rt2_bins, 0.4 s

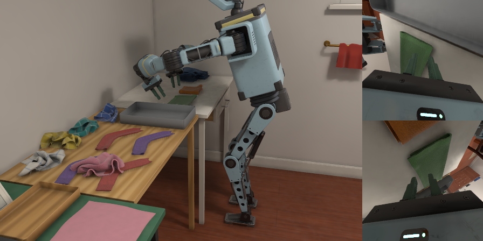R 473 -67 864, -30 56 -77, -93 1 37, 30. L 487 188 860, -50 -16 -85, 86 -1 -51, 28. Base. Camera -235 2115 1489, 28 -89 -36, -96 -29 -2

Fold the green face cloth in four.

0 127 121 131 131 125 128 186 126 125 131 130 121 135 191 128 128 128
